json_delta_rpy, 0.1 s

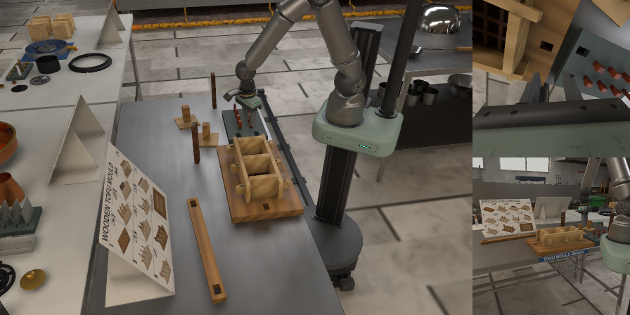R 221 -332 147, -9 5 -99, -47 -88 0, 36. Base. Camera 1421 211 969, -71 -36 -61, -45 90 -1

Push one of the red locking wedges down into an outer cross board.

{"arm": {"position": {"x": -14.0, "y": -14.7, "z": -3.0}, "rotation": {"roll": -0.7, "pitch": -1.2, "yaw": -4.9}}}
